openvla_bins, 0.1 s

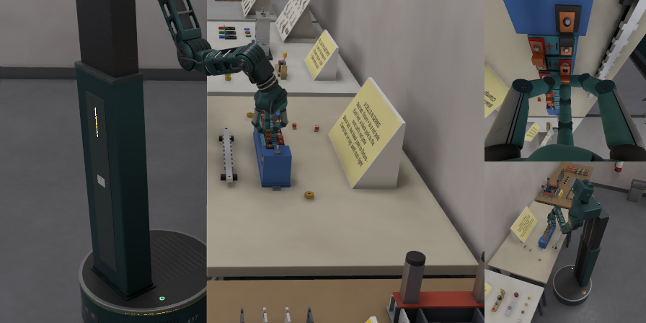R 76 -101 1863, -5 70 72, -90 -34 27, 6, tips 0 -15 151, 13 7 151, -4 2 151. Base. Camera 856, 3 -90 -44

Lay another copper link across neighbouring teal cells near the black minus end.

128 131 129 128 128 128 0 128 128 128 128 128 128 128 128 128 128 128 128
